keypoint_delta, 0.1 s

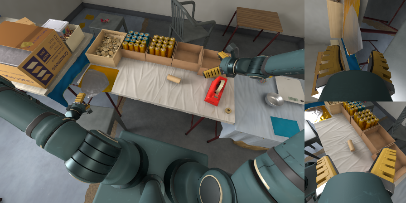R 285 459 443, -54 57 63, 64 -22 74, 87. L -429 710 384, 8 38 92, -3 93 -37, 63. Camera 743, 0 89 47, 100 0 0

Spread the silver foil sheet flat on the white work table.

R500500500 L500513502500496502500504498
